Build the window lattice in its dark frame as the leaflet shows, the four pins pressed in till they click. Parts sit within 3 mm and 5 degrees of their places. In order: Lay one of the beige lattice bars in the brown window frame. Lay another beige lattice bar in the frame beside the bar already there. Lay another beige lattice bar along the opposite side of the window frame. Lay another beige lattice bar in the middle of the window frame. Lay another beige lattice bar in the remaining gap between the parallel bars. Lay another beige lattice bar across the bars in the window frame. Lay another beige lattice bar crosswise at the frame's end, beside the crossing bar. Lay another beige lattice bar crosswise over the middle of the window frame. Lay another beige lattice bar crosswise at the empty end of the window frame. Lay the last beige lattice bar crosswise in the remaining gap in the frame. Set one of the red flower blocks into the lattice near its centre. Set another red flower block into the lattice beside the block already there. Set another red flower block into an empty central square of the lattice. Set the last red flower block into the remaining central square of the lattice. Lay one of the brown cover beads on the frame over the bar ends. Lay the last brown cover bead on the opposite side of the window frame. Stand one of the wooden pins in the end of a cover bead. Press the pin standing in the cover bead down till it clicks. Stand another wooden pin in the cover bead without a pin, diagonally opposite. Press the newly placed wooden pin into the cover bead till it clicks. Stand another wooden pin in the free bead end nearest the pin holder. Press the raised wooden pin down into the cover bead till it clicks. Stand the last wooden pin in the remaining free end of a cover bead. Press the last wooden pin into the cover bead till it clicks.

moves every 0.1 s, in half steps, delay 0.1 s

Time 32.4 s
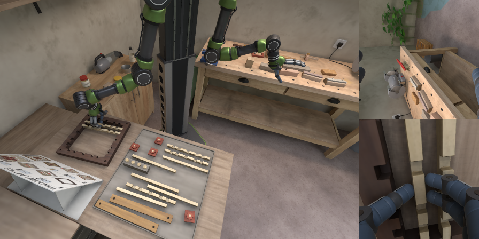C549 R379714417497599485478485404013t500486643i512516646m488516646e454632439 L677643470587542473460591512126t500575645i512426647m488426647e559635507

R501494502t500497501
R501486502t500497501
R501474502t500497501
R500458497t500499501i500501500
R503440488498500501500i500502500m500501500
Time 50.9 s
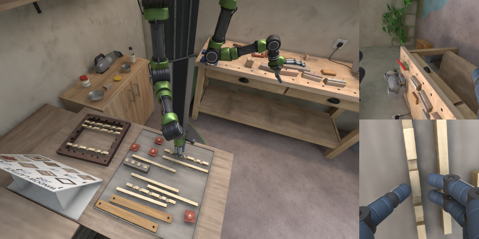C549 R510708364512598483465488407019t500481646i512517646m488518647e478635440 L677643470587542473460591512126t500575645i512426647m488426647e559635507

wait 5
R498500501
hold
hold
hold
R498506501
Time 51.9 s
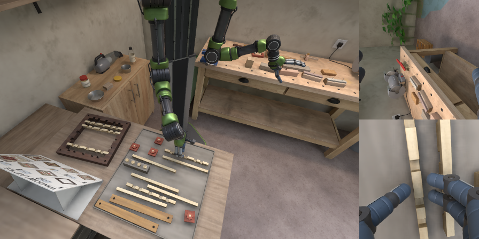C549 R511709364512598483465488407019t500481646i512517646m488518647e478635440 L677643470587542473460591512126t500575645i512426647m488426647e559635507

R496512501
R496520501
R497524502
R498524501
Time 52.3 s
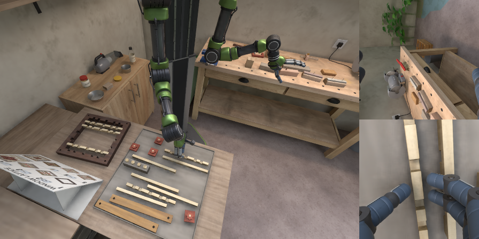C549 R510711364512598483465488407019t500481646i512517646m488518647e478635440 L677643470587542473460591512126t500575645i512426647m488426647e559635507

R500520503
R501512502
R500508503
hold
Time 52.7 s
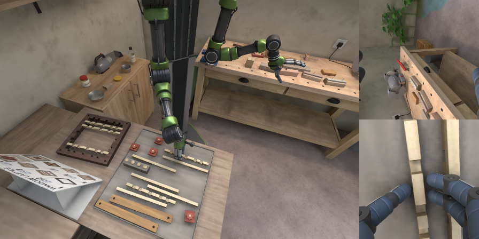C549 R510715364512598483465488407019t500481646i512517646m488518647e478635439 L677643470587542473460591512126t500575645i512426647m488426647e559635507

hold
hold
Rt500504500i500497500m500495500
Rt500505500i500496500m500494500
Rt500505500i500496500
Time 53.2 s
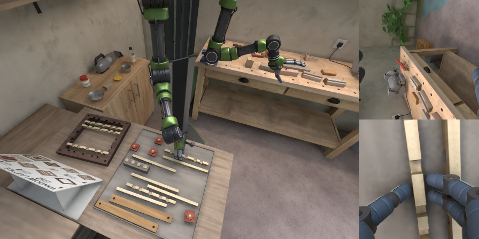C549 R510715364512598483465488407016t500483646i512517646m488516647e478635439 L677643470587542473460591512126t500575645i512426647m488426647e559635507

Rt500505500i500496500m500494500
Rt500500499i500496500m500499499
Rt500502499i500499500m500497499
Rt500513494i500491496m500489495
Rt500525487i500483492m500480491
Rt500532481i500477488m500474487
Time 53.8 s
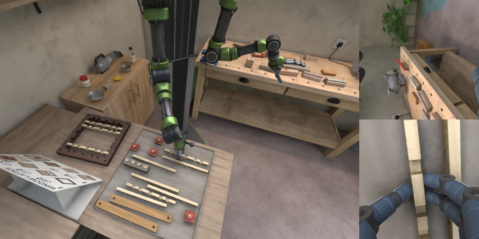C549 R510715364512598483465488407011t500485645i512513647m488513647e478635439 L677643470587542473460591512126t500575645i512426647m488426647e559635507

Rt500530482
Rt500529483i500477488
Rt500528484m500474487
hold
hold
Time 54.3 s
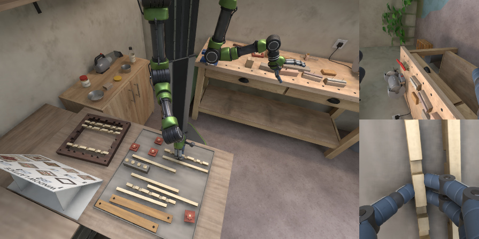C549 R510715364512598483465488407008t500488644i512512646m488512647e478635439 L677643470587542473460591512126t500575645i512426647m488426647e559635507

R498484501
R497468500
R490446497498500501500
R475434494496500501500
R443434486488500501500
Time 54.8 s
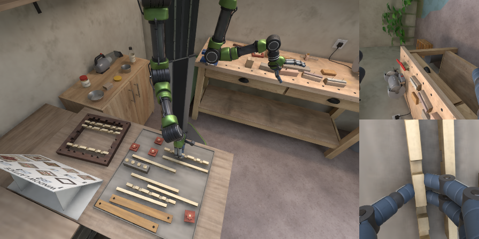C549 R510711364512598483465488407008t500488644i512512646m488512647e478635440 L677643470587542473460591512126t500575645i512426647m488426647e559635507

R411444481483498501500
R384464482480498503500
R371482484479498506500
R366496491479498509500
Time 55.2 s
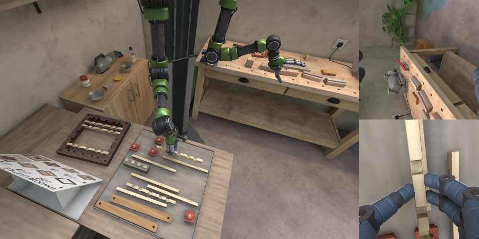C549 R497701361512596474466480408008t500488644i512512646m488512647e476636444 L677643470587542473460591512126t500575645i512426647m488426647e559635507

R364500495480498510500
R363500500484498512500
R364500505487498513500
R363500510491498512500
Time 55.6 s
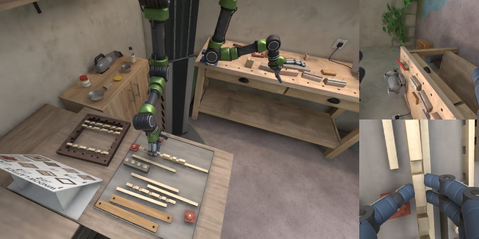C549 R474700359508593464468468411008t500488644i512512646m488512647e476636448 L677643470587542473460591512126t500575645i512426647m488426647e559635507

R364500515494498512500
R364500518499496511500
R364500520501496512500
R364500525505496509500
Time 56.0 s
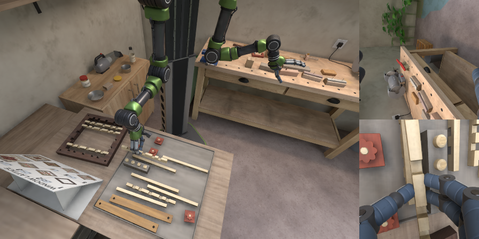C549 R450700361504592460472462412008t500488644i512512646m488512647e476636447 L677643470587542473460591512126t500575645i512426647m488426647e559635506

R364500528508498507500
R366500534509498505500
R366500536511498504500
R368500542511498501500t500527485i500476487m500474486
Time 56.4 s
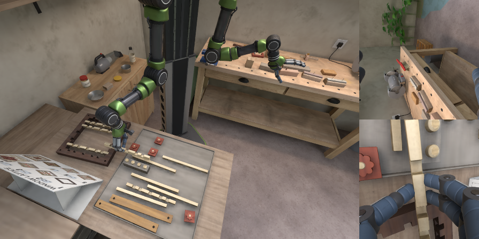C549 R427700365501593463475464410008t500488644i512512646m488512647e471635440 L677643470587542473460591512126t500575645i512426647m488426647e559635506

R372498547513498497500
R374498556515498496500
R377498561513498495500
R381498568515498493500
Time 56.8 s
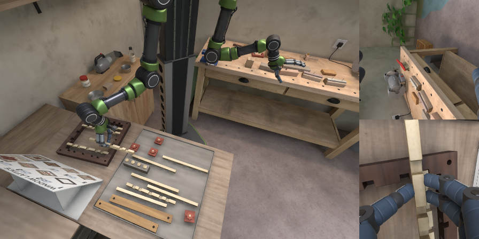C549 R404700372503595469476471407008t500488644i512512646m488512646e461633433 L677643470587542473460591512126t500575645i512426647m488426647e559635506

R385500574514498492500
R396504579513498490500
R408512577510498490500
R428522567508498491500
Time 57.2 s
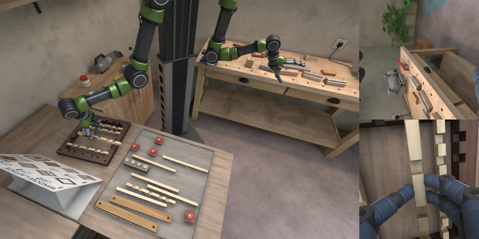C549 R384701385508597477476480405008t500488644i512512646m488512646e446629428 L677643470587542473460591512126t500575645i512426647m488426647e559635506

R449530552508498494500
R472530532
R486524518
hold
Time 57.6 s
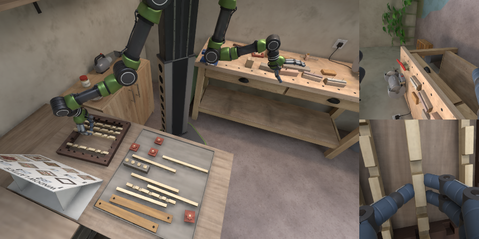C549 R374706394514597481476485404008t500488644i512512646m488512646e435624426 L677643470587541473460591512126t500575645i512426647m488426647e559635506

R501504504500500500500
hold
hold
hold
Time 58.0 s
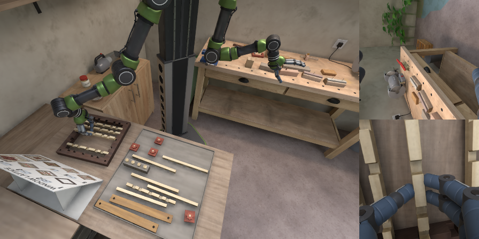C549 R373707395514597482476485404008t500488644i512512646m488512646e434623426 L677643470587542473460591512126t500575645i512426647m488426647e559635506

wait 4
R503500500
R503500500500500497500
R504504502
R503506500
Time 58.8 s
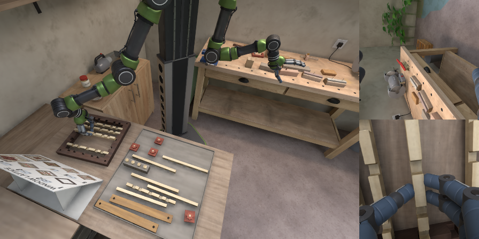C549 R374708395514597482476486404008t500488644i512512646m488512646e434623426 L677643470587542473460591512126t500575645i512426647m488426647e559635507

R501510502
R501510502
R502512503
R502510503
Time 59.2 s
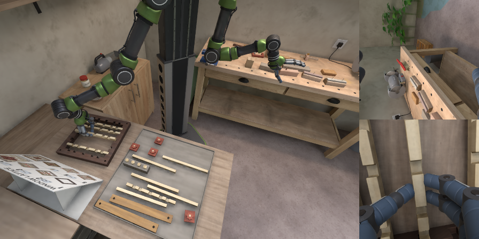C549 R374710395515597482476486404008t500488644i512512646m488512646e433622425 L677643470587542473460591512126t500575645i512426647m488426647e559635507

R501512502
R501510502
R501510502t500527486i500475486
R501510502
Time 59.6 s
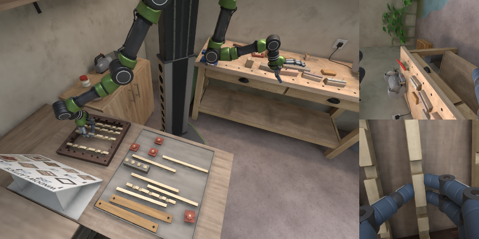C549 R374712395515597482476486404008t500488644i512512646m488512646e432621425 L677643470587542473460591512126t500575645i512426647m488426647e559635506

R501510502
R501512502
R501508502
hold
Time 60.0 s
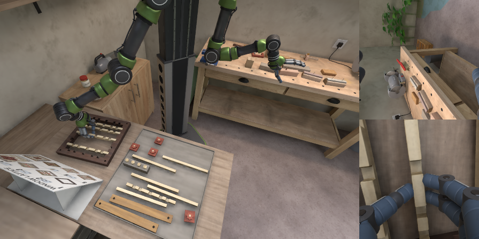C549 R374714395515597482476486404008t500487645i512512645m488512646e431620424 L677643470587542473460591512126t500575645i512426647m488426647e559635507

R501500502
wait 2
Rt500515494i500487495m500487495
Rt500499500i500499500m500499500
Rt500498500i500501500m500501500
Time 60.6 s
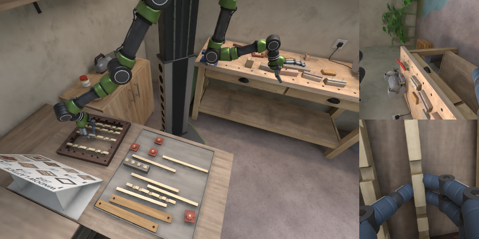C549 R374714395515597482476486404008t500487645i512512646m488512646e430620424 L677643470587542473460591512126t500575645i512426647m488426647e559635507

Rt500497500i500502500m500503500
Ri500503500
hold
Rt500499500
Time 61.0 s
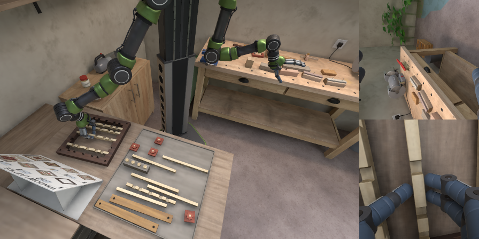C549 R374715395515597482476486404014t500484645i512515646m488515647e430620424 L677643470587542473460591512126t500575645i512426647m488426647e559635507

Rm500502500
R501496502t500499500i500501500
R501492502t500499500i500501500m500502500
R501486502t500499500
R501480502i500501500m500501500
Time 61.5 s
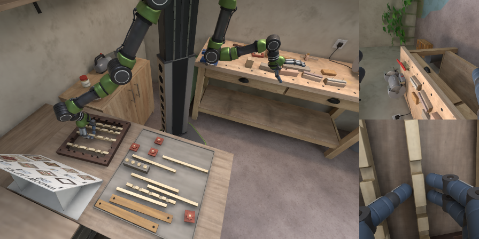C549 R374714395515597482476486404017t500482645i512516646m488517647e430620424 L677643470587542473460591512126t500575645i512426647m488426647e559635506

R501476502
R502474503
R501478502t500499500
R501486502
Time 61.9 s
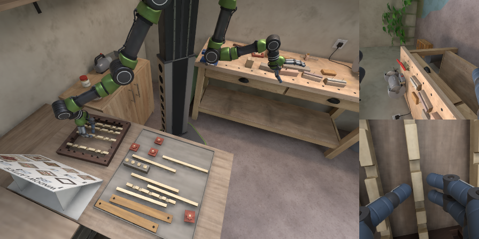C549 R374710395515597482476486404018t500482645i512517646m488517647e432622425 L677643470587542473460591512126t500575645i512426647m488426647e559635507

hold
hold
hold
R504476499500498500500t500495500i500506500m500506500
R511454494500492500500
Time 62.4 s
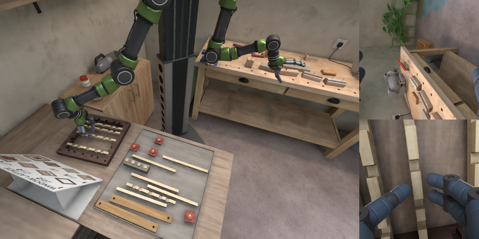C549 R374709395515597482476486404020t500481645i512517646m488517647e433622425 L677643470587542473460591512126t500575645i512426647m488426647e559635507

R530438479500478503500m500505500
R548438465500462503500
R571456447497444502500
R583478435495432504500
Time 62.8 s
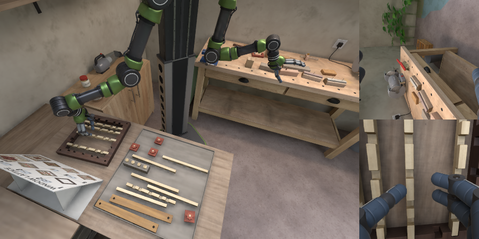C549 R379699390516597484491485402030t500476645i512523646m488523647e440626426 L677643470587541474460591512126t500575645i512426647m488426647e559635506

R590494427495426504500
R592498426495424504500
R592498426494424502500
R593498427493424501500
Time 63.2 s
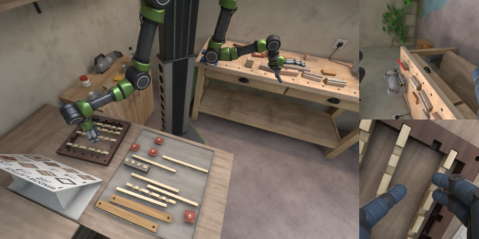C549 R395698378520597490534483407030t500476645i512523646m488523647e451629426 L677643470587542474460591512126t500575645i512426647m488426647e559635507

R591500429493424501500
R590498427493424501500
R590498427493426501500
R592498426492426499500
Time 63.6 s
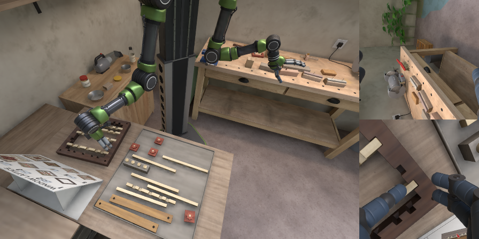C549 R411698365523597496572481433030t500476645i512523646m488523647e460631426 L677643470587542474460591512126t500575645i512426647m488426647e559635507

R593500427493426498500
R593500427492424496500
R590498427492424496500
R590498427493424495500
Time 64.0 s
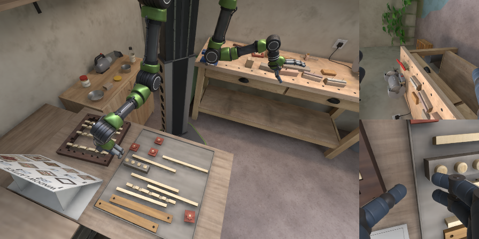C549 R427698352524597503593478472030t500476645i512523646m488523647e465632424 L677643470587542474460591512126t500575645i512426647m488426647e559635507

R592498426493426495500
R593498427493426495500
R592498426495426494500
R592498426495424494500
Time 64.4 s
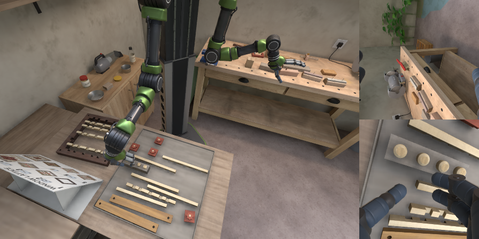C549 R443698339523597511595475517030t500476645i512523646m488523647e468631420 L677643470587542474460591512126t500575645i512426647m488426647e559635507

R592498426497424492500
R592498426497424492500
R592498426497426492500
R591498429497426492500
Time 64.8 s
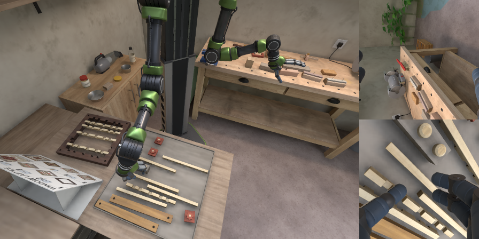C549 R459698326520596521577472558030t500476645i512523646m488523647e471628411 L677643470587542474460591512126t500575645i512426647m488426647e559635507

R588498431498430494500
R582502436499434493500
R568516447501446494500
R550530461499458496500
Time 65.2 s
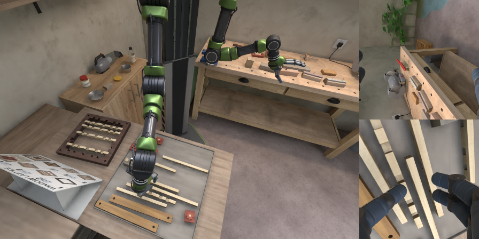C549 R474699314513595528545469584030t500476645i512523646m488523647e475622400 L677643470587542473460591512126t500575645i512426647m488426647e559635507

R530532479499476498500
R514526492499488498500
R504514499
hold
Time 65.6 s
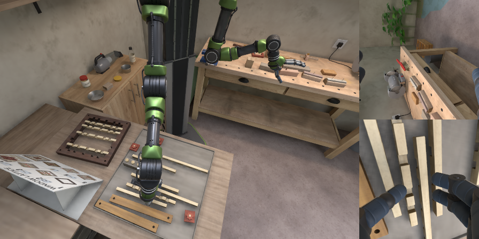C549 R479704310510595530532468590030t500476645i512523646m488523647e477617391 L677643470587542473460591512126t500575645i512426647m488426647e559635507

hold
hold
R500504503
R498512504499500498500
R498520504
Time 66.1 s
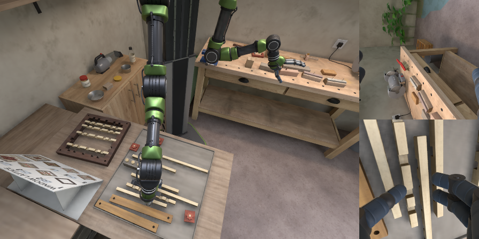C549 R479705310510595530531469590030t500476645i512523646m488523647e477616391 L677643470587542473460591512126t500575645i512426647m488426647e559635507

R498522504
R500520503
R500518503
R501512502
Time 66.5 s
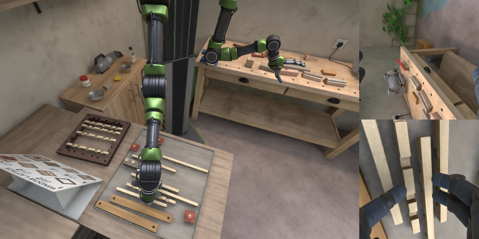C549 R479709310511595530531469590030t500476645i512523646m488523647e477615389 L677643470587542473460591512126t500575645i512426647m488426647e559635507

R501506502
R499502498
R496500495
R495498491
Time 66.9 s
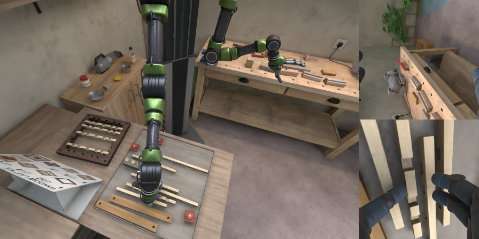C549 R479711310511595529531469590030t500476645i512523646m488523647e477614387 L677643470587542473460591512126t500575645i512426647m488426647e559635507

R495498491
R494496489
R495498491
R496496488
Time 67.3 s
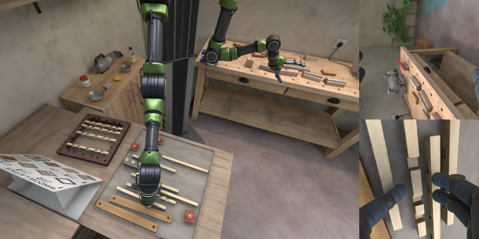C549 R478711308511595530531469590030t500476645i512523646m488523647e477610383 L677643470587542473460591512126t500575645i512426647m488426647e559635507

R497498492
R496494495t500499501
R500490503
R499480506
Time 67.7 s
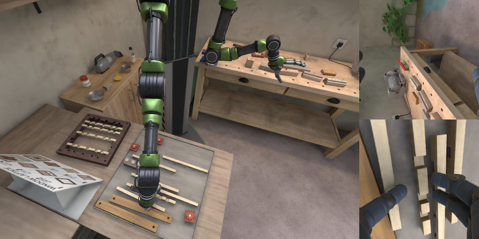C549 R478710306511595529531469590029t500477645i512523646m488523647e477606379 L677643470587542473460591512126t500575645i512426647m488426647e559635507

R501474507498500501500
R503480510490500503500
R505492516481500508500
R506504521473500511500
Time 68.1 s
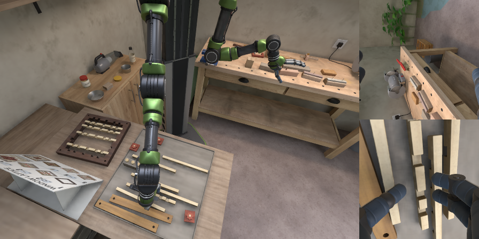C549 R478707306510596528531471590030t500476646i512523646m488523647e477612385 L677643470587542474460591512126t500575645i512426647m488426647e559635507

R506506521472500509500
R504506515479500506500
hold
hold
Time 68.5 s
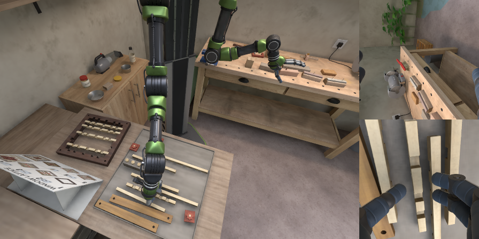C549 R479708309505599513533486594030t500476646i512523646m488523647e478623400 L677643470587542474460591512126t500575645i512426647m488426647e559635507

hold
hold
hold
hold
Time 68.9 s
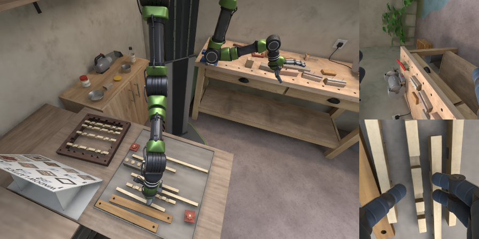C549 R479709309505599512533488594030t500476646i512523646m488523647e478623401 L677643470587542473460591512126t500575645i512426647m488426647e559635507

hold
hold
R500498503
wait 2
R498498501t500505500i500497501m500496500
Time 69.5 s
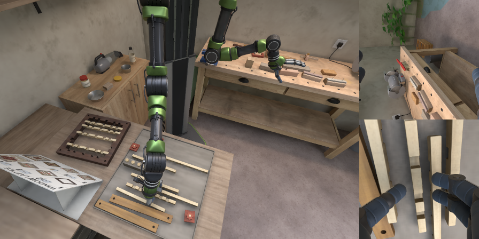C549 R479709309505599512533488594030t500476646i512523646m488523647e478623401 L677643470587542473460591512126t500575645i512426647m488426647e559635507

R497500500i500496501m500495500
R497504500i500496500
R500510500t500504499i500497499m500497499
R500518500t500509497i500493498m500494498
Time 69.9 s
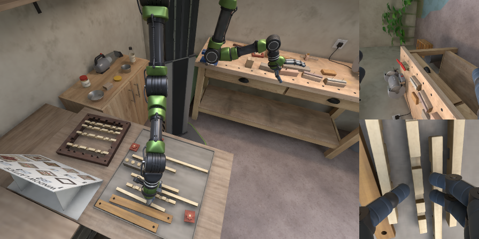C549 R478709309505599512533487594022t500480646i512520647m488519647e478623401 L677643470587542473460591512126t500575645i512426647m488426647e559635507

R500522500t500501500i500498500m500499500
R500522503t500498501
R500518503
R500510503
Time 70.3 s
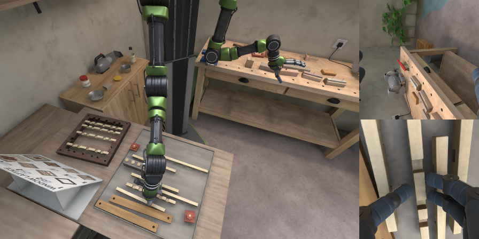C549 R478713309505599512533487594017t500483645i512517646m488517646e478622398 L677643470587542473460591512126t500575645i512426647m488426647e559635507

R500506503t500499500i500501500
Rm500501500
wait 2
R500502503t500505500i500496501m500497501
R500504503
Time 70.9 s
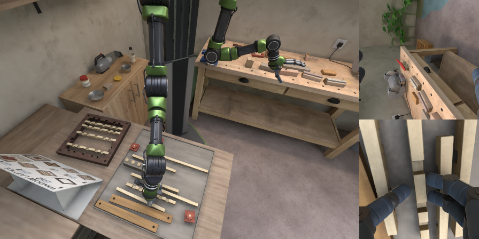C549 R478714308505599512533488594019t500481646i512517646m488516646e478621397 L677643470587542473460591512126t500575645i512426647m488426647e559635507

Rt500505500m500496501
Rt500505500i500494500m500495500
Rt500501499i500498499m500499499
Rt500512494i500489495m500490495
